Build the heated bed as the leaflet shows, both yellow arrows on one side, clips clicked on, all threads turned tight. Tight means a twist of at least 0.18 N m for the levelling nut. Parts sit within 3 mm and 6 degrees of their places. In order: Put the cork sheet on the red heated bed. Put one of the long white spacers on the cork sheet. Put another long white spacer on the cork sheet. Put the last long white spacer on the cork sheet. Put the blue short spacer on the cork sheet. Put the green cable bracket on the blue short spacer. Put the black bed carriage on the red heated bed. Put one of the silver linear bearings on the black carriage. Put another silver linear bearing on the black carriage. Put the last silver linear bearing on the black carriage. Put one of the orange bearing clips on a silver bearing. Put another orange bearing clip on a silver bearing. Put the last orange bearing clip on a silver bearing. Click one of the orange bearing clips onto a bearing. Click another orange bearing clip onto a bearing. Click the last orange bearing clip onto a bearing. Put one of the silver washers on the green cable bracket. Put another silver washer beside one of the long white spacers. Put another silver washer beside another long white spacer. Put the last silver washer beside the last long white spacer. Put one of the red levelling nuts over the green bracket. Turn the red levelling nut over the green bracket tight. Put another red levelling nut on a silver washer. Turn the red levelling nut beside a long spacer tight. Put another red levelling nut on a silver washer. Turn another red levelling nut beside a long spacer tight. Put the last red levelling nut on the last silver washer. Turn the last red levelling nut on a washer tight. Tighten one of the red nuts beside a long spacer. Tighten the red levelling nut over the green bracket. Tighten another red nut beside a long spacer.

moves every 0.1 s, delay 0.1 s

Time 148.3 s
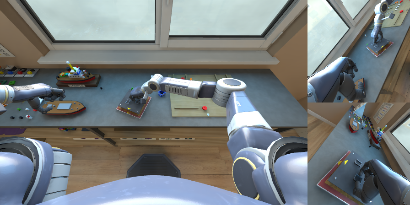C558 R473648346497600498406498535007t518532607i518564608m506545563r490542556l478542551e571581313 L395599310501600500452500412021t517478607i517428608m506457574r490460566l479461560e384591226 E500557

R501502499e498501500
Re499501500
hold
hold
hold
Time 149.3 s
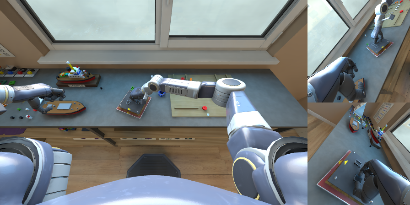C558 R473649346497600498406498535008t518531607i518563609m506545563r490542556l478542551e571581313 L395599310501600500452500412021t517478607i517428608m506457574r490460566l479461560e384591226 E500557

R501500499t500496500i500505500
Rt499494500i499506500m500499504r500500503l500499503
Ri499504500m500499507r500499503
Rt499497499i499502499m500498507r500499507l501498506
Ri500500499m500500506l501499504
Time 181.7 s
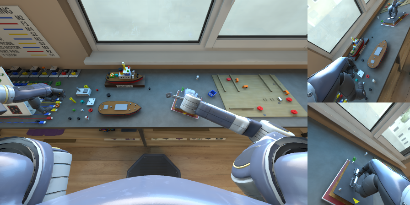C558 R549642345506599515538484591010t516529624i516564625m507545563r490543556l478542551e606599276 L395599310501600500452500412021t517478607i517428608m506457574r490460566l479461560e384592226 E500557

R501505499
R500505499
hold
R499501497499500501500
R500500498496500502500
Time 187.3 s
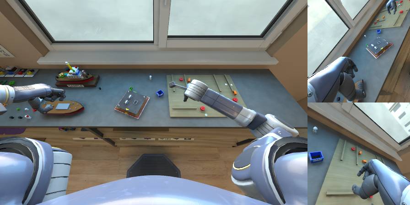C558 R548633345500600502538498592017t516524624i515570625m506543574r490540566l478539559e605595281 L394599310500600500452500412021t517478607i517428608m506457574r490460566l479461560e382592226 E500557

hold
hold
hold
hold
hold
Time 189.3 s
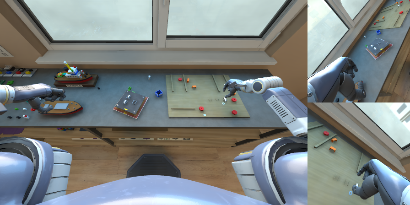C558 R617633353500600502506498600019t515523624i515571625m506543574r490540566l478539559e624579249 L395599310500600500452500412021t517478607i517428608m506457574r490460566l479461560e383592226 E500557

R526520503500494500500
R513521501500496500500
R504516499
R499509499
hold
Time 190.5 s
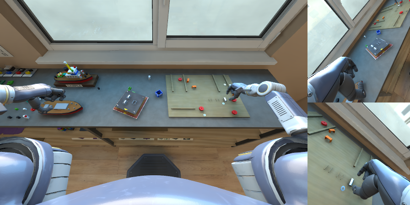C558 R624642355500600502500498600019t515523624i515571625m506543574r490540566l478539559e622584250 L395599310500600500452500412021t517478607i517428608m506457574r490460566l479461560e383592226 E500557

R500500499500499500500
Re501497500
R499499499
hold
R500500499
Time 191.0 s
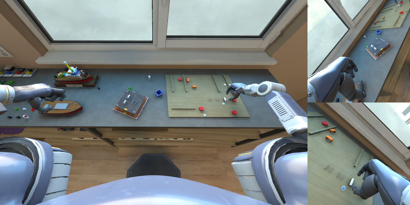C558 R624643354500600502499498600019t515523624i515571625m506543574r490540566l478539559e622583250 L395599310500600500452500412021t517478607i517428608m506457574r490460566l479461560e383592226 E500557

R500509499501501500500
R499517499
R499518499
R499514499
R499508499
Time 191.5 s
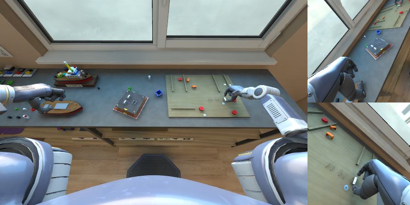C558 R624649354500600502500498600019t515523624i515571625m506543574r490540566l478539559e621586250 L395599310500600500452500412021t517478607i517428608m506457574r490460566l479461560e383592226 E500557

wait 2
Rt500503500i500497500
Ri500496500
Ri500496500
Rt500503500i500496500
Ri500496500
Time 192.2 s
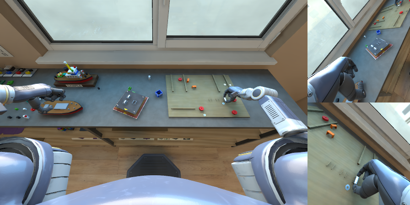C558 R623650354500600502500498600014t515526624i515567625m506543574r490540566l478539559e620588250 L395599310500600500452500412021t517478607i517428608m506457574r490460566l479461560e383592226 E500557

Ri500496500
Rt500503501i500496500
Rt500499500i500499499
Rt501504499i501495499m500500499r500500499l501500499
R500500499t501509497i501491497m500500497r500500497l501500497
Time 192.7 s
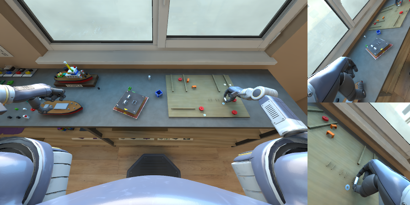C558 R623650354500600502500498600011t515527624i515564625m506543574r490540566l479539559e620588250 L395599310500600500452500412021t517478607i517428608m506457574r490460566l479461560e383592226 E500557

Rt501511497i501490497
Rt501511497i501490497m500500497r500500497
Rm500500497r500500497l501501497
Rm500500497
Rm500500497r500500497
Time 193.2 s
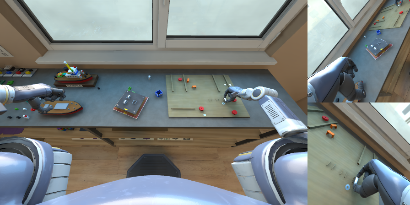C558 R623651354500600502500498600009t515529624i515563625m506544569r490540561l479540555e620588250 L395599310500600500452500412021t517478607i517428608m506457574r490460566l479461560e383592226 E500557

R500498499m500500497r500500497l500500498
R500490499
R500479499t500510498m500500497r500501497l500500498e505488499
R500469499e507482499
R500464499m500500497l500501499e507482499
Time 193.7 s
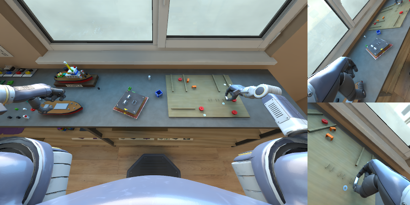C558 R623643354500600502500498600010t515529624i515563625m506544565r490541557l479540552e622583250 L395599310500600500452500412021t517478607i517428608m506457574r490460566l479461560e383592226 E500557

R500466499e506484499
R500472499m500501498r499501499e505486499
R500484499
Rr500501499l500501499
hold
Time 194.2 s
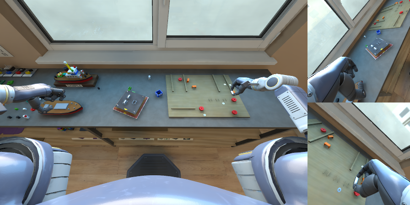C558 R624631354500600502500498600010t515529624i515563625m506545563r490542557l478541551e624577249 L395599310500600500452500412021t517478607i517428608m506457574r490460566l479461560e383591226 E500557

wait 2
B500501500
B500506500
B500516500
B500529500
B500540499
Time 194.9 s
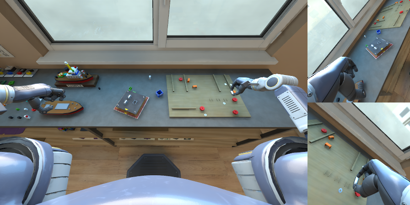C558 R623632354499600502500498600010t515529624i515563625m506545563r490542556l478542551e620577249 L394598310500600500452500412021t517478607i517428608m506457574r490460566l479461560e379591226 E500557

B499548499
R497497499500500499500 B499555499
B499561499
B500564499
B499565499
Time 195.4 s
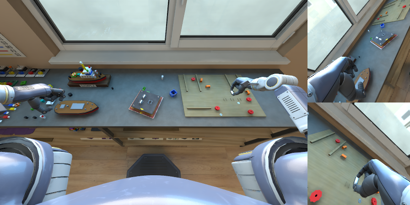C558 R623631354500600502500498600010t515529624i515563625m506545563r490542556l478542551e624577249 L394599310500600500452500412021t517478607i517428608m506457574r490460566l479461560e383592226 E500557

B499563499
B499560499
B500555500
B500547500
B500538500
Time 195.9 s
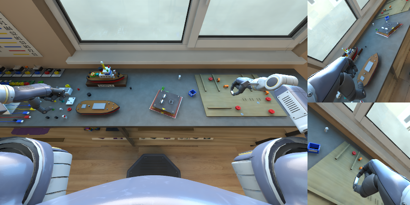C558 R624631354500600502500498600010t515529624i515563625m506545563r490542556l478542551e625577249 L395599310501600500452500412021t517478607i517428608m506457574r490460566l479461560e384591226 E500557

Rt501511497i501491498r499501500 B499528499
B500517499
hold
hold
hold
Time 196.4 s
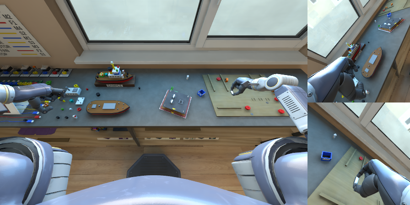C558 R624631354500600502500498600010t515529624i515564625m506545562r490543556l478542551e625577249 L395599310501600500452500412021t517478607i517428608m506457574r490460566l479461560e384591226 E500557

hold
hold
R486498497501503500500
R474499496502505500500
R462500495502506500500
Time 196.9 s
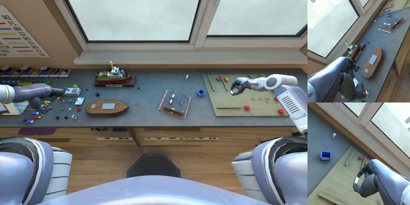C558 R622631354500600503502497600010t515529624i515564625m506545562r489543556l478542551e624577249 L395599310500600500452500412021t517478607i517428608m506457574r490460566l479461560e383591226 E500557

R453500494502506500500e499504499
R449499494502506499500e497509503
R448499493502506500500e495513508
R447500493502507500500e493517512
R447500494502507500500e491519518
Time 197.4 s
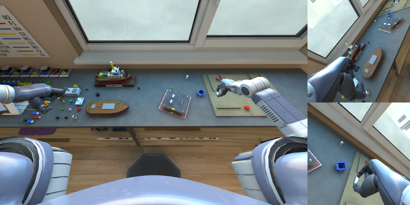C558 R594631351501600507514493599010t515529624i515564625m506545562r489543556l478542551e622584250 L395599310500600500452500412021t517478607i517428608m506457574r490460566l479461560e383591226 E500557

R448499494503506500500e489519522
R448500494502506499500e487520527
R448500494502507499500e483520533
R448500494502507500500e479518537
R448500493502506500500e475517540
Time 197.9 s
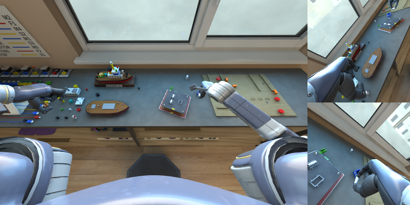C558 R568631348503599511525488596010t515529624i515564625m506545562r489543556l478542551e616593262 L395599310500600500452500412021t517478607i517428608m506457574r490460566l479461560e383592226 E500557

R450503493502506499500e471516540
R459512495502506499500e471516531
R471521496502506499500e475515519
R485522497
R496518498500501500500
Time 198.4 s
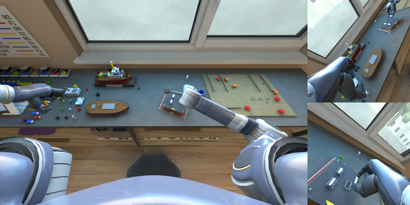C558 R543637346506599515537484592010t515529624i515564625m506545562r489543556l478542551e601603279 L395599310500600500452500412021t517478607i517428608m506457574r490460566l479461560e384591226 E500557

R501510499
hold
hold
hold
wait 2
R503499499
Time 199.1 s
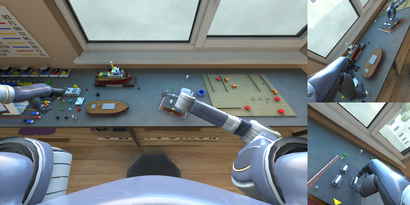C558 R543641346506599514537484592010t515529624i515564625m506545562r489543556l478542551e600603278 L395599310501600500452500412021t517478607i517428608m506457574r490460566l479461560e384591226 E500557

hold
hold
hold
R500501500502501500500
R500502501503502499500
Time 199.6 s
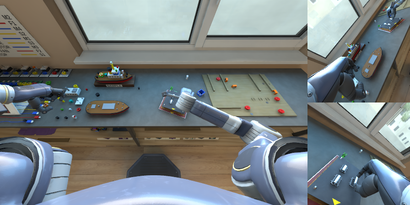C558 R544641346506599515537483591010t515529624i515564625m506545562r489543556l478542551e601604278 L395599310501600500452500412021t517478607i517428608m506457574r490460566l479461560e384591226 E500557

R501504500
R501505500501500500500
R501505500
R501504499
R500502497
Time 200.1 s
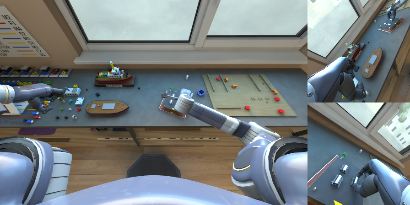C558 R544644346507598517538481590010t515529624i515564625m506545562r489543556l478542551e600605277 L395599310500600500452500412021t517478607i517428608m506457574r490460566l479461560e384591226 E500557

hold
R500501499496500502500
R501501501491500504500
R502501501491500504500
R502501501494500503500
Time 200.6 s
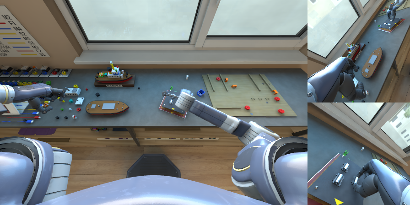C558 R543645346503600508539492592010t515530624i515564625m506545562r489543556l478542551e600605278 L395599310500600500452500412021t517478607i517428608m506457574r490460566l479461560e384591226 E500557

R501500501497500501500
hold
hold
hold
R501500499t501505499i501495499
Rt499500500i500499500
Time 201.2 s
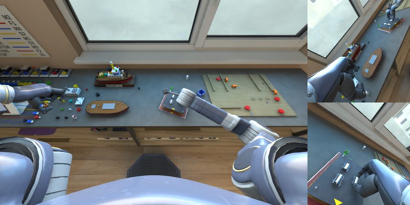C558 R544645346502600505539495592010t515530624i515564625m506545562r489543556l478542551e599604278 L395599310501600500452500412021t517478607i517428608m506457574r490460566l479461560e384591226 E500557

Rt500498500i500501500
Rt500497500i500503500
Rt500496500i500504500
hold
Ri500503500m500499505r500499504l500499501
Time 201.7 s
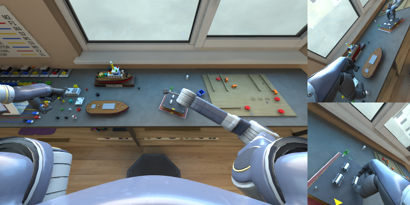C558 R544645346502600505539495592015t515526624i515568626m506545562r489543556l478542551e599604278 L395599310501600500452500412021t517478607i517428608m506457574r490460566l479461560e384591226 E500557

Rm500498507l501498505
Rm500498508r500498507l500498504
Rm500500503l501499506
Rm500500502r500501503
Rm500500502r500500502l501500504
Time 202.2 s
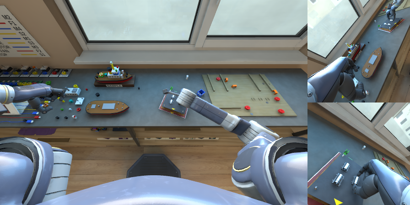C558 R544645346502600505539495592017t514524624i515570626m507543570r490541563l478539556e599604278 L395599310501600500452500412021t517478607i517428608m506457574r490460566l479461560e384591226 E500557

Rm500500502r500500502l500500502
R501493499m500500502e502495504
R501483499m500501502r500499501e503492507
R500475499e502491509
R500471499
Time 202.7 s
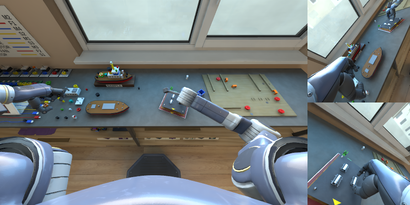C558 R544640346502600505539494592017t514524624i515570626m507543573r490540566l478539559e600602281 L395599310500600500452500412021t517478607i517428608m506457574r490460566l479461560e384591226 E500557

R500476499m500500501
hold
hold
R501500499
hold
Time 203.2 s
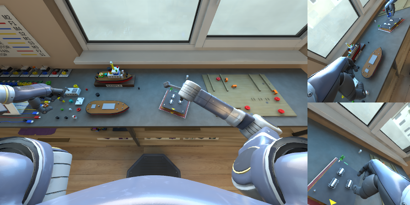C558 R544632346502600505539495592017t514524624i515570626m507543574r490540566l478539559e600600283 L395599310501600500452500412021t517478607i517428608m506457574r490460566l479461560e384592226 E500557

B500496500
B500487500
R502500499500500501500 B500474500
B500462501
R505500499 B501451501
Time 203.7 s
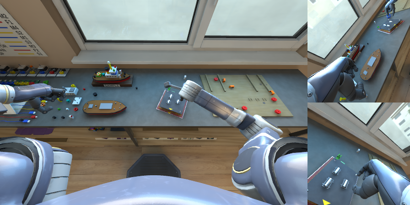C558 R545632346502600505539495592017t514524624i515570626m507543574r490540566l478539559e603600282 L396600310501600500452500412021t517478607i517428608m506457574r490460566l479461560e385591226 E500557

B501444501
B500440501
B500439501
B500441501
B501446501
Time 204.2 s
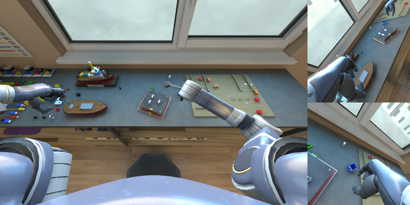C558 R543632346502600505539495592017t514524624i515570626m507543574r490540566l478539559e600600283 L395599310500600500452500412021t517478607i517428608m506457574r490460566l479461560e383592226 E500557

B501454501
B500465500
B500477500
B500490500
hold
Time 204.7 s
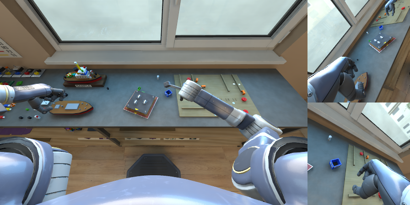C558 R543633346501600505539495592017t514524624i515570626m507543574r490540566l478539559e599600283 L394599310500600500452500412021t517478607i517428608m506457574r490460566l479461560e382592226 E500557

hold
hold
hold
hold
R509500508
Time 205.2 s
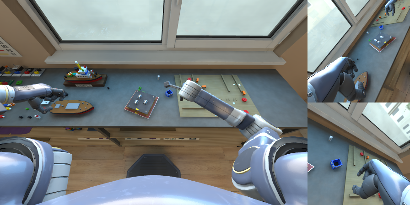C558 R543632346502600505539495592017t514524624i515570626m507543574r490540566l478539559e600600283 L395599310500600500452500412021t517478607i517428608m506457574r490460566l479461560e383592226 E500557

R515499518500499500500t501496501i500503500
R523499529
R529500536499499500500e508489502
R532500539499499501500e507487504
R533499539500499501500e505487506
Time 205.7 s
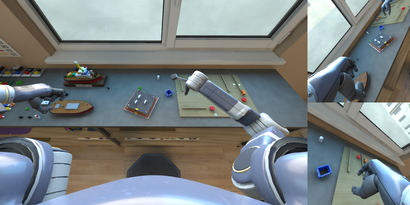C558 R556633363501600503537497593022t515521625i515573626m507543574r490540566l478539559e604596283 L395599310501600500452500412021t517478607i517428608m506457574r490460566l479461560e384592226 E500557

R533499539e503488508
R532499539500499500500e500488511
R531499539e498487513
R531500540501499500500
R532501540500499500500
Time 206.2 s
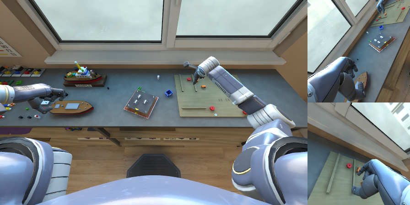C558 R573633385501600502536498593022t515521625i515573626m507543574r490540566l478539559e603588290 L395599310500600500452500412021t517478607i517428608m506457574r490460566l479461560e384592226 E500557

R531503538500499500500
R525511530501499500500
R518519521501499500500
R509521511500499500500
R502517503
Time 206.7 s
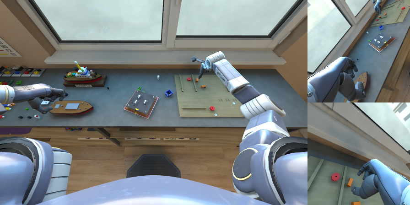C558 R585640399500600501534499594022t515521625i515573626m507543574r490540566l478539559e597586297 L395599310500600500452500412021t517478607i517428608m506457574r490460566l479461560e384592225 E500557

R500510499
hold
hold
hold
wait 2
R498499499
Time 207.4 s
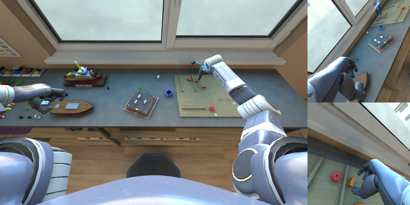C558 R585642399500600502534498594022t515521625i515573626m507543574r490540566l478539559e596588297 L395599310500600500452500412021t517478607i517428608m506457574r490460566l479461560e384592226 E500557

Re500497501
hold
hold
hold
R500510498
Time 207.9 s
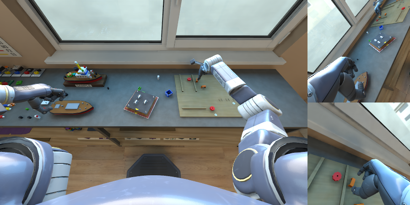C558 R584642399500600502534498594022t515521625i515573626m507543574r490540566l478539559e596587297 L395599310500600500452500412021t517478607i517428608m506457574r490460566l479461560e384592226 E500557

R500519498
R500520499
R500514500
R500507499
hold
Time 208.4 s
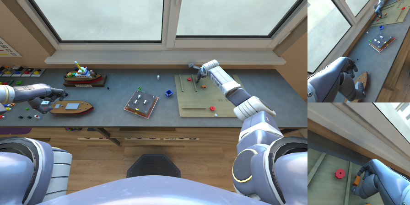C558 R584651399500600502534498594022t515521625i515573626m507543574r490540566l478539559e594590297 L395599310500600500452500412021t517478607i517428608m506457574r490460566l479461560e384592225 E500557

hold
Rt500507500i500495500
Ri500494500
Rt500507500i500494500
Rt500506500i500493500
Rt500502499i500497499
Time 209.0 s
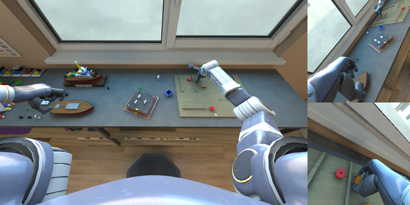C558 R584650399500600502534498594014t515527625i515569626m507543574r490540566l478539559e594590297 L395599310500600500452500412021t517478607i517428608m506457574r490460566l479461560e384592226 E500557

Rt500506498i501493498m500500499r500500499
Rt500511497i501490497m500500497r500500497l501500497
Ri501490497
Rt501511497m500500497r500500497
Rm500500497r500500497l501501498
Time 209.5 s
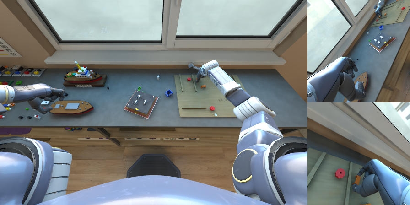C558 R584650399500600502534498594012t515528625i515567625m507543571r490540563l479539556e594590297 L395599310500600500452500412021t517478607i517428608m506457574r490460566l479461560e384592226 E500557

Rm500500497l501501498
Ri502490498m500500497r500500497l500500498
Rm500500497r500501497l500500498
R501498499
R501487499m500500497r500501497l500501498
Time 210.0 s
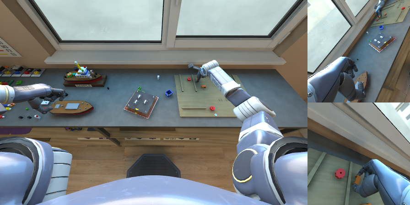C558 R584650399500600502534498594012t515528624i516567625m507543566r490541559l479540553e594590297 L395599310500600500452500412021t517478607i517428608m506457574r490460566l479461560e384592226 E500557

R499474499
R494461497500494499500e512483500
R488456493500487498500i501489497m500501498r500501499l500501499
R473467487499483497500
R457484482499482497500
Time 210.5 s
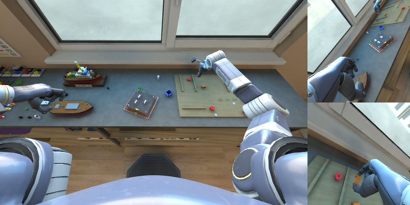C558 R578632397503600502518498598012t515528624i515567625m507544563r490542556l478542551e600584296 L395599310500600500452500412021t517478607i517428608m506457574r490460566l479461560e383592226 E500557

R450495480499482497500m500501499r500502499
R449499479500482498500e499503499
R449500479500481498500e498501501
R450500479500482498500e495502504
R449500479500482498500e492502506
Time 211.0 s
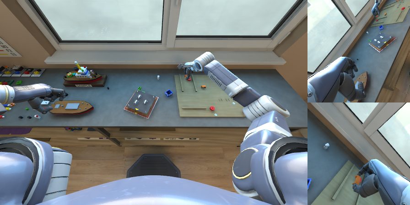C558 R550631386507600504484498599013t515528624i515567625m507545562r490543556l478542551e599586295 L395599310500600500452500412021t517478607i517428608m506457574r490460566l479461560e384592226 E500557

R449500479500482498500e491501507
R449499479501482498500e489501509
R450500479501482498500e487501510
R450500479501482498500e486499511
R450499479501482498500e483498513
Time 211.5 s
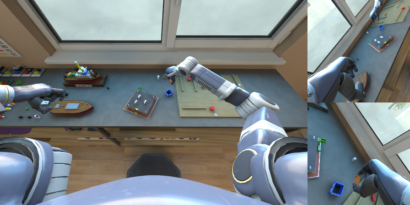C558 R525631376510599507454498589013t515528624i515567625m507545562r490543556l478542551e595586299 L395599310500600500452500412021t517478607i517428608m506457574r490460566l479461560e384592226 E500557

R450499478501482498500e482498513
R450499478502482498500e479498514
R450499479502482498500e477498514
R451499479502482499500e475497514
R451500479502482499500e474497513
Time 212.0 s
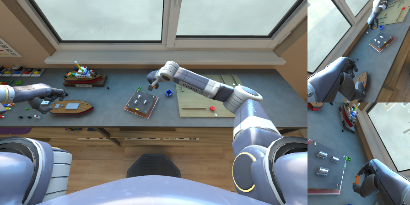C558 R497631365511598514427498568013t515528624i515567625m507545562r490543556l478542551e584585306 L395599310501600500452500412021t517478607i517428608m506457574r490460566l479461560e384592226 E500557

R452502479502482499500e472497512
R459509482502482499500
R469516485502484499500
R484520491502489500500
R495518497501494501500
